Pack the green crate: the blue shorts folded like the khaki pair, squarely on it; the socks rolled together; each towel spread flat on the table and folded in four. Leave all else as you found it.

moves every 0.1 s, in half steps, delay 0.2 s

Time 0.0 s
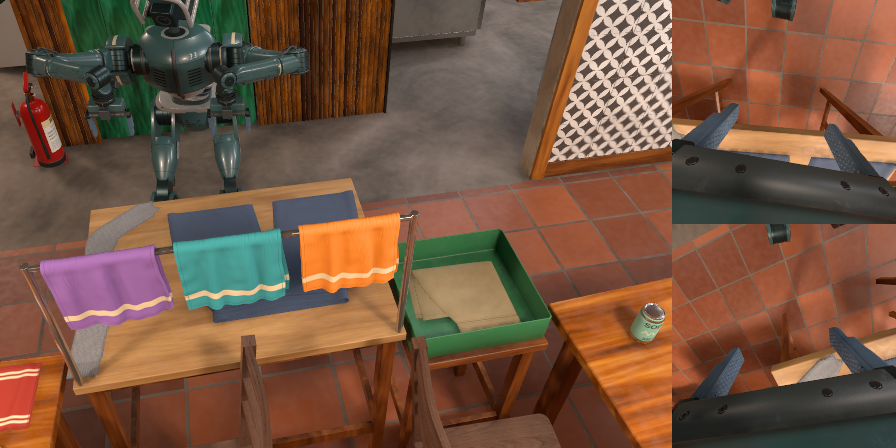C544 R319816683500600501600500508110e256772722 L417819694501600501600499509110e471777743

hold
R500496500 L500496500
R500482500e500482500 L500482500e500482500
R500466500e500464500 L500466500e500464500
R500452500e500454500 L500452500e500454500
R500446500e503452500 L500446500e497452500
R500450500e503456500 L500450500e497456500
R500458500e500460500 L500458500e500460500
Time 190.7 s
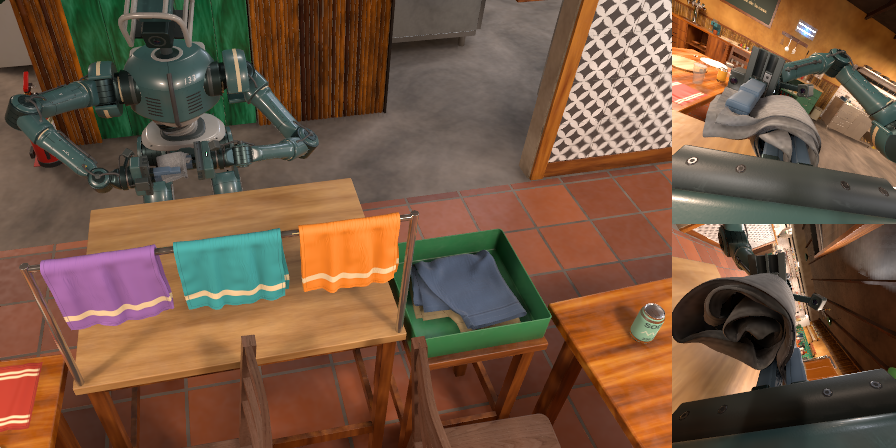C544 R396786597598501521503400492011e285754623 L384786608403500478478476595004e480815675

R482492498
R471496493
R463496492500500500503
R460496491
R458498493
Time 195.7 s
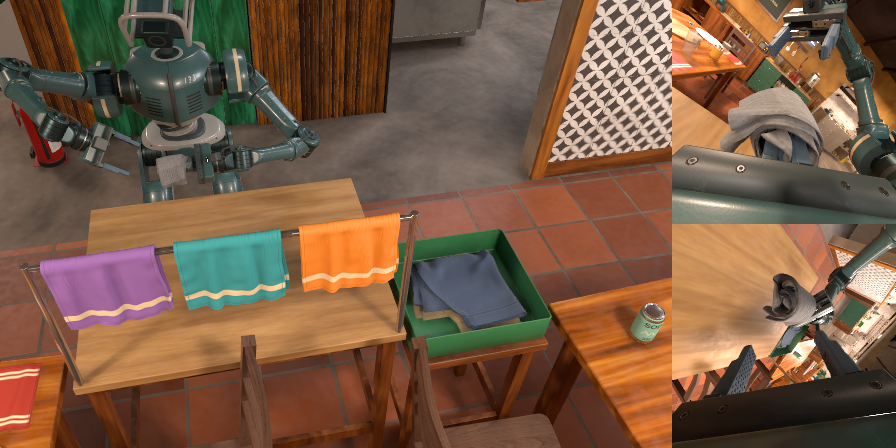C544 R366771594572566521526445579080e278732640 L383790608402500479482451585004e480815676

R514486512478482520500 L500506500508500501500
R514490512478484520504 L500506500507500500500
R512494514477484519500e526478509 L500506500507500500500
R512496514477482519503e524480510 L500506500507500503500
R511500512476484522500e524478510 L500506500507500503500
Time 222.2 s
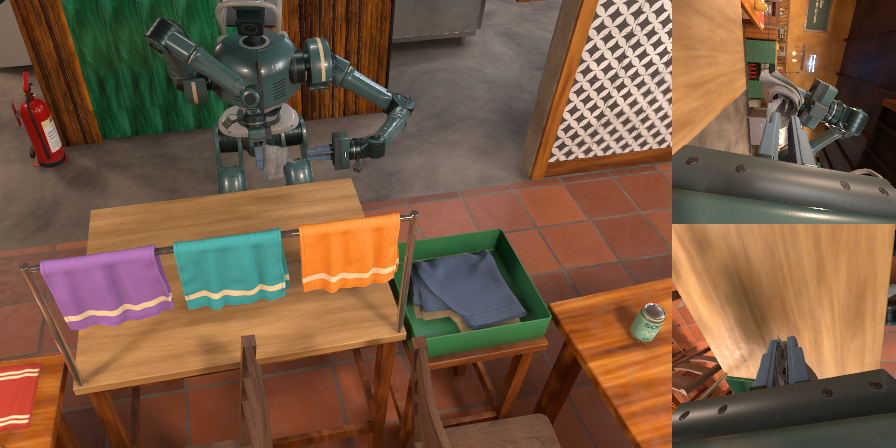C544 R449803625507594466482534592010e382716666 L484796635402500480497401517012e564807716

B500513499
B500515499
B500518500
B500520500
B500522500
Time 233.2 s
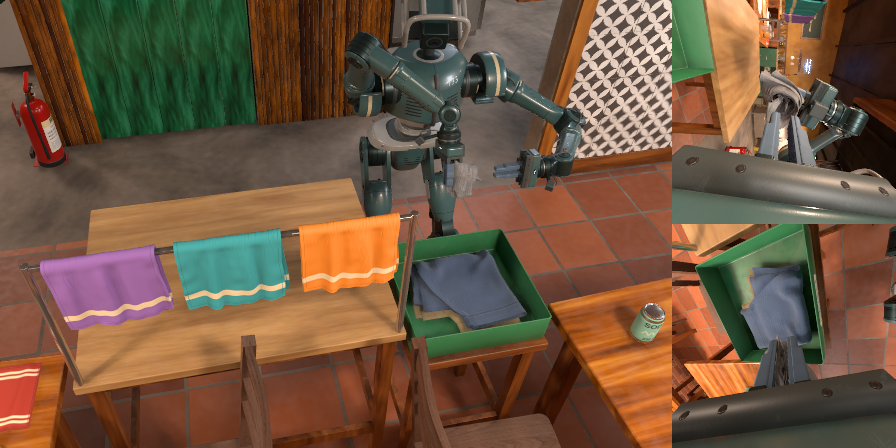C544 R591803607507594466483534592010e525716648 L627796617402500482497401517012e707807696

B510501500
B510501500
B510500500
B509500500
B507501500
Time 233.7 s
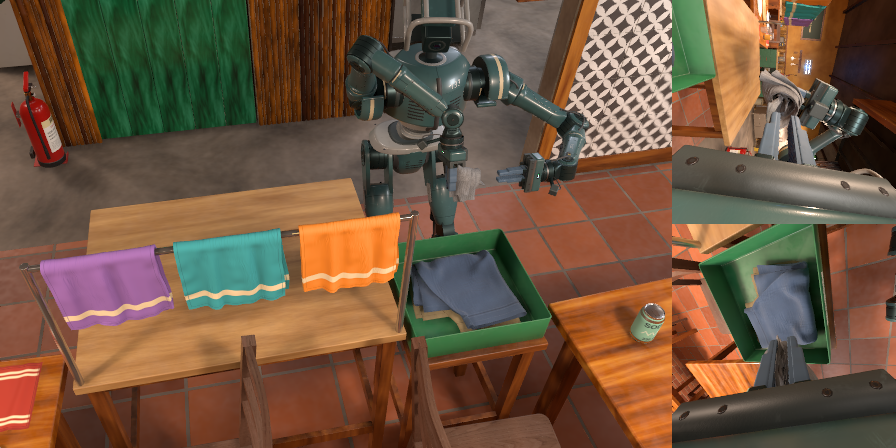C544 R593803602507594466483534592010e527716643 L628796612402500482497401517012e709807691

B505501500
B503500500
hold
hold
hold
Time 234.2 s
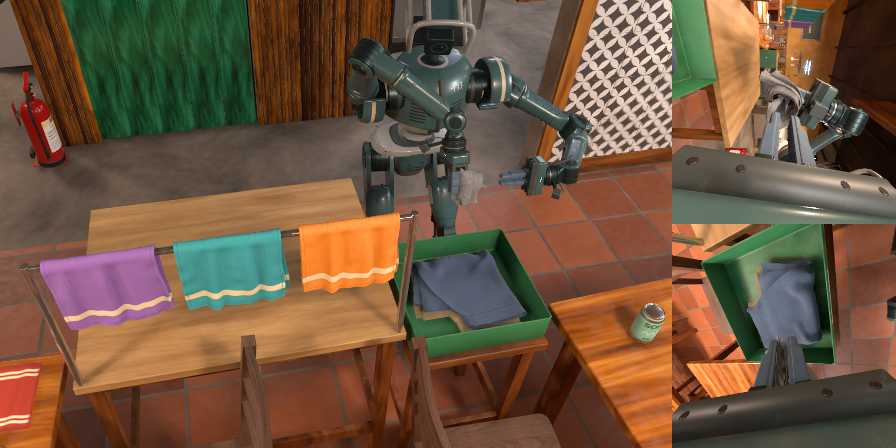C544 R593803599507594466483534592010e527716641 L629796609402500482497401517012e709807688

hold
hold
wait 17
B502501500
B504501500
B505502500
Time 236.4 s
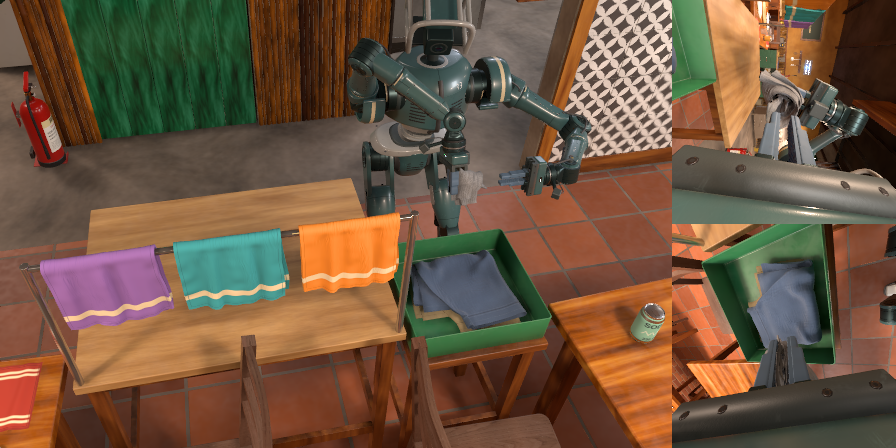C544 R593803599507594466483534592010e527716641 L629796609402500482497401517012e709807688

B506502501
B508503501
B509503501
B509504500
B509504500
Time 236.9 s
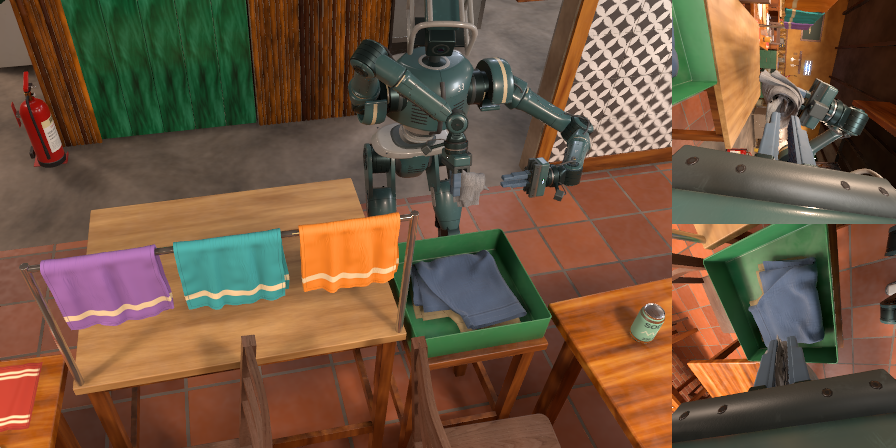C544 R595803596507594466483535592010e529716637 L631796606402500482497401517012e711807685

B510504500
B510504501
B510504501
B509503501
B509503500
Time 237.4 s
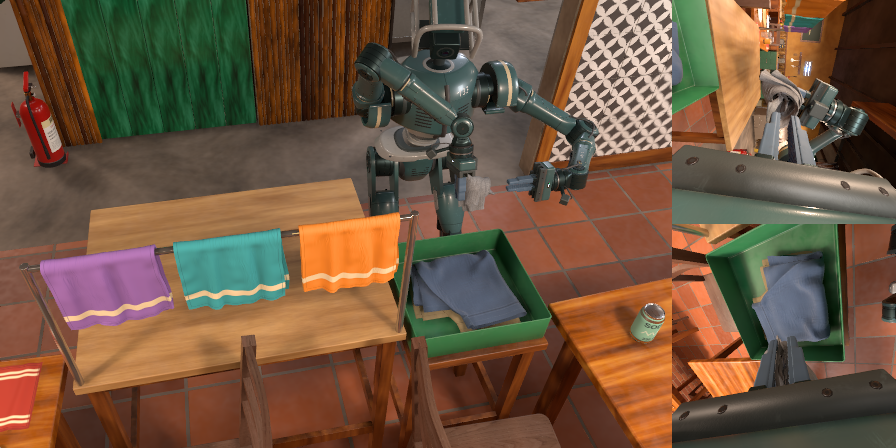C544 R599803592507594466482534592010e533716633 L634796601402500481497401517012e714807681

B508503500
B506503500
B505502501
B504501501
hold
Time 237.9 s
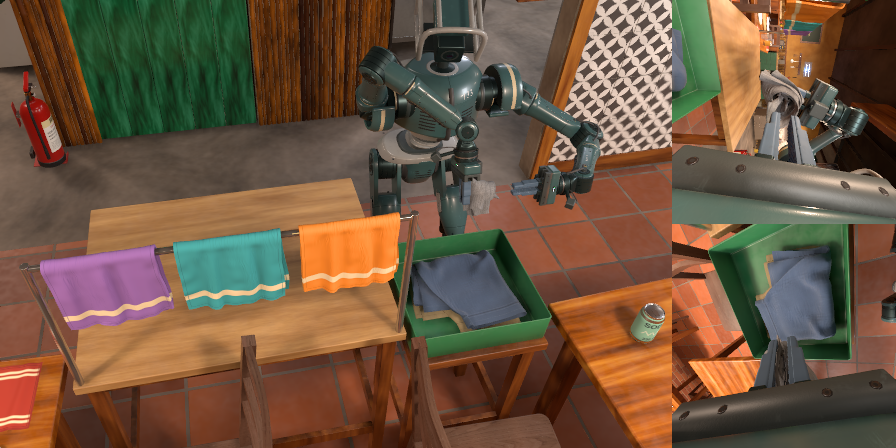C544 R601803588507594466482534592010e535716629 L637796598402500481497401517012e716807678

hold
B501501500
B504502500
B507503500
B508503500
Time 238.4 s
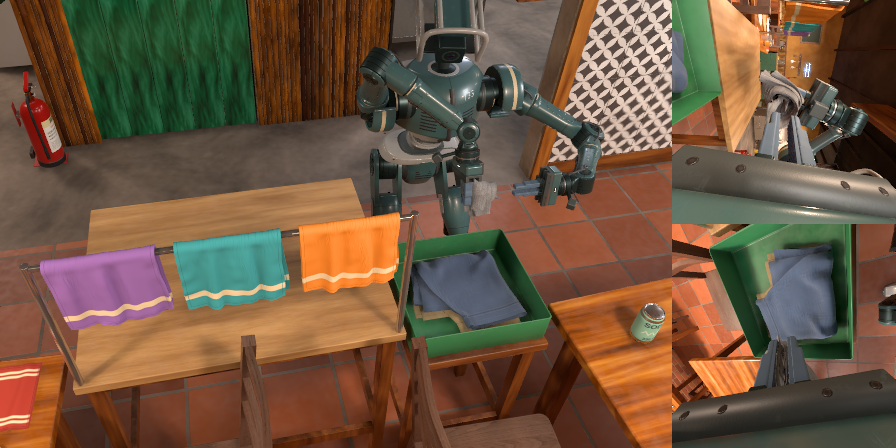C544 R602803587507594466482535592010e536716628 L637796597402500481497401517012e717807677

B509503500
B509503501
B508503501
B507503501
B505502500
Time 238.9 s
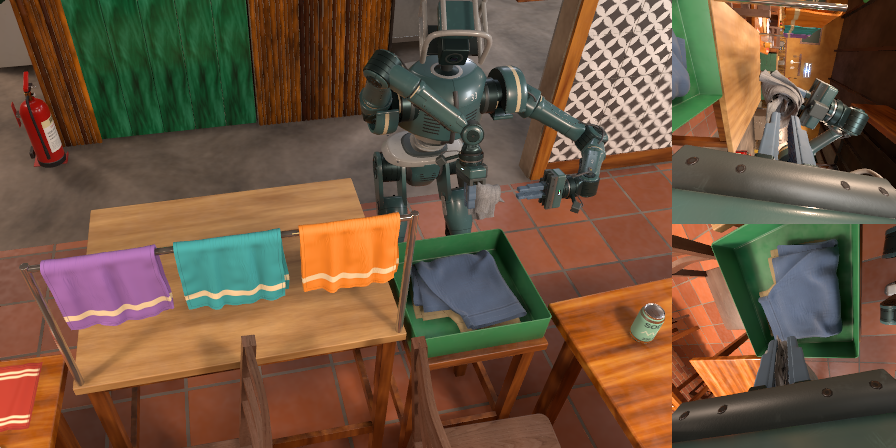C544 R604803583507594466482534592010e538716624 L640796593402500481497401517012e720807673

hold
hold
hold
hold
hold
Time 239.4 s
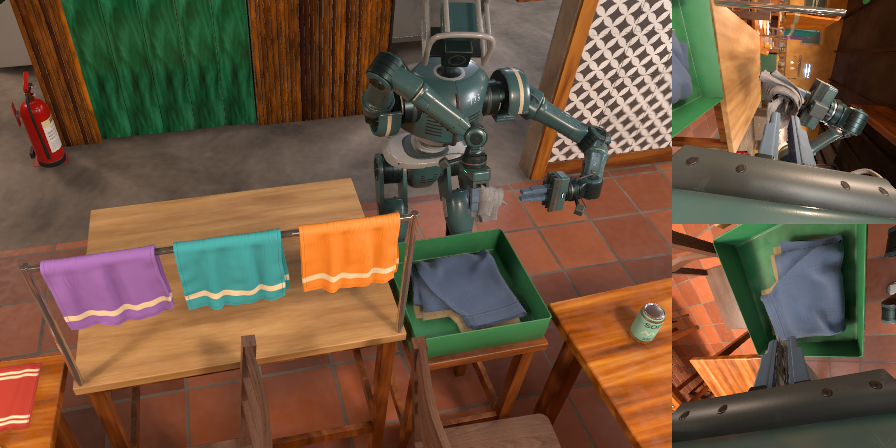C544 R605803582507594466482534592010e539716623 L641796591402500481497401517012e720807672

hold
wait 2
R495506493 L504500495500494497500
R488512486 L507498493501486494500
R482520478500498500500 L511496488503478491500
R479526473 L513498484504474488500
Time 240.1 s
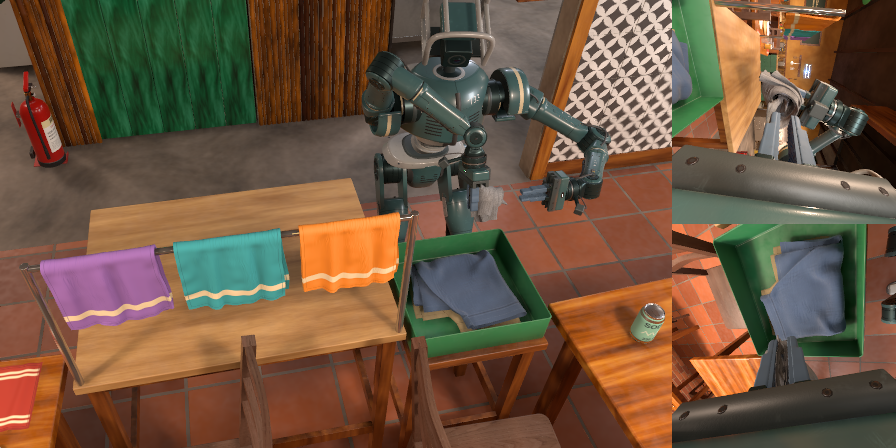C544 R605804581507594466482534592010e538717622 L641796591402501478495401516012e721805673

R477528470500498500500 L515498480505470487500
R477526470500498500500 L513500481505470487500
R478526472500496500500 L512500482505470487500
R481526472 L512500482506470488500
R483526473 L510500483511470492500
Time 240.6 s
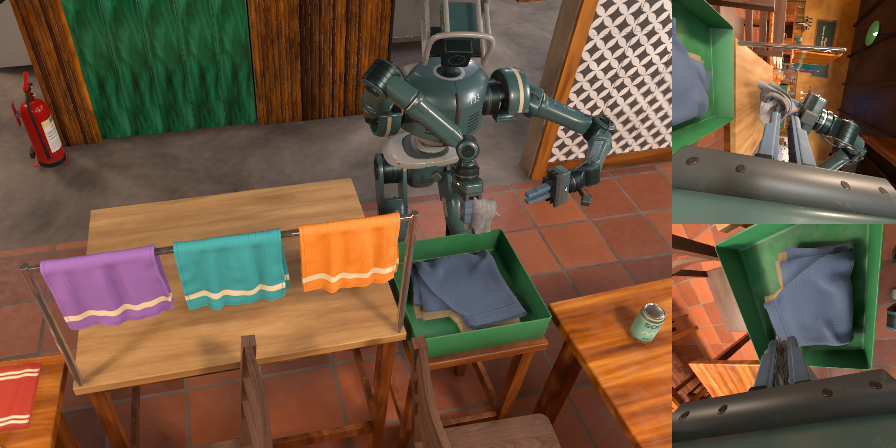C544 R599811574507594467480534592010e535721618 L645795586412513455481402509012e725797679

R484524474 L507502483514470495500
R486524476 L506502484515470497500
R486524476e489522481 L504502485516472499500
R486524476e480532475 L505504487516472499500
R486522476e476536473 L505506487516474499500
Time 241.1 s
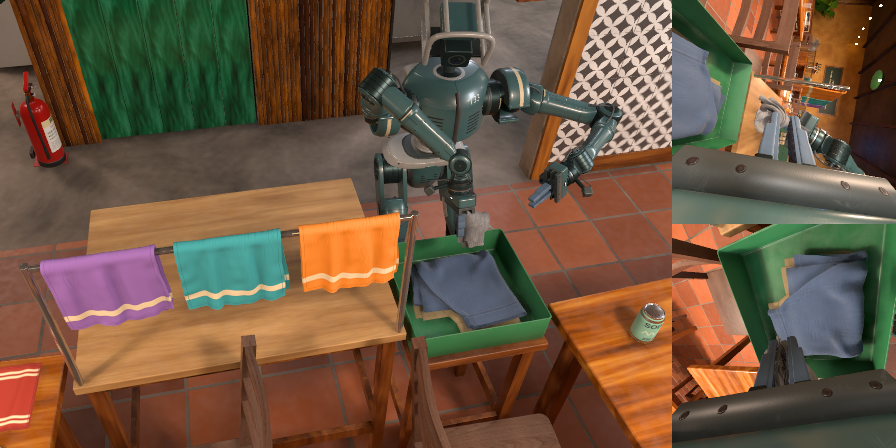C544 R595817567508594467479534592010e534726613 L647796582428524435475404492012e728786680

R487524478e477538474 L505506487516472499500
R487524478e476540476 L507508485516472499500
R487524478e477542477 L507508483516470499500
R487522478e478540479 L507508483518470497500
R487522478e478542479 L506508484518468497500
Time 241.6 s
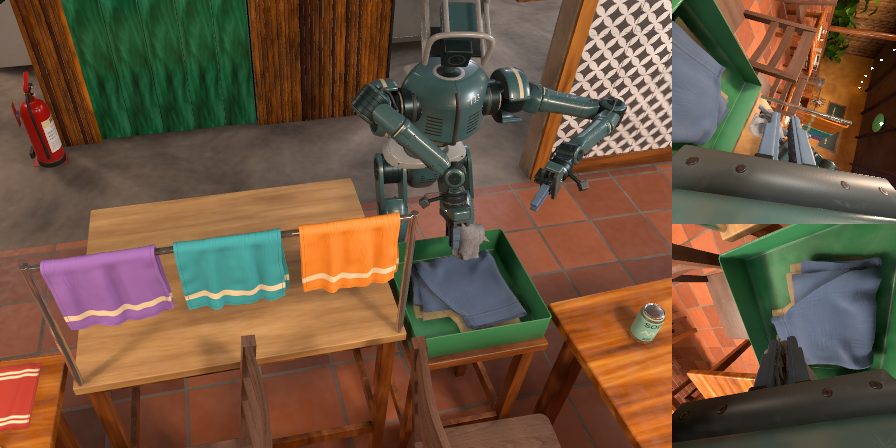C544 R592824561508594467479534592010e527736607 L649798578447535423478406473012e727783676

R487522478e479542480 L507510485516468499500
R490524478e483542483 L507512485516470499500
R490522478e484542484 L505512487516470499500
R491522480e485542486 L505510487515470497500
R491522480e490532490 L504512488515470497500
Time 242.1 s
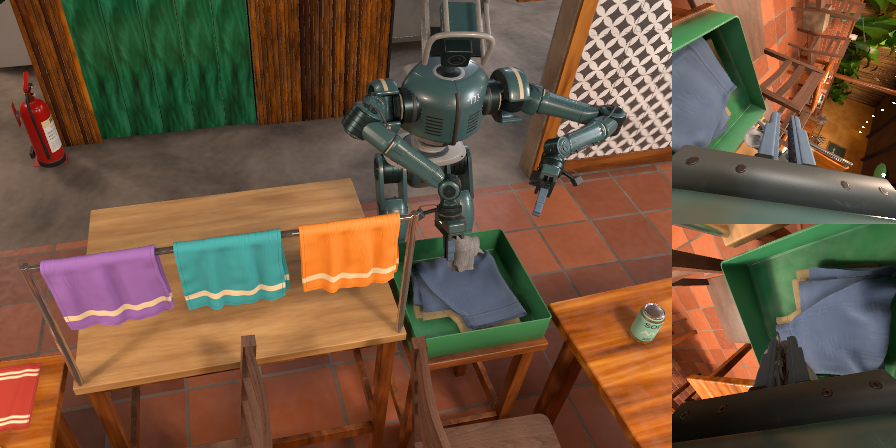C544 R589830555508594467479534592010e522747602 L651800574470548417486412454012e724784666

R492522481e499524491 L504514488517470496500
R493520480 L504514488518470497500
R493520483 L502516489516470499500
R493522483 L502518489516470499500
R496520483 L500518490517470496500e465488449
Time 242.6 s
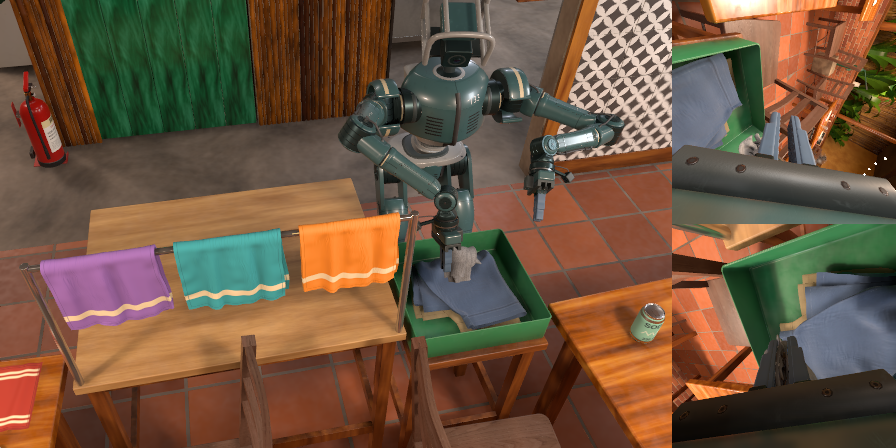C544 R586835550508594467479534592010e521753600 L652803571494560420499420440012e717784653

R497518482e501524492 L500516490517472496500
R499516488e501524492 L500514493513476498500
R499512491e497520495 L499512496509482499500
R499506496e498514497 L499506498504490499500
hold
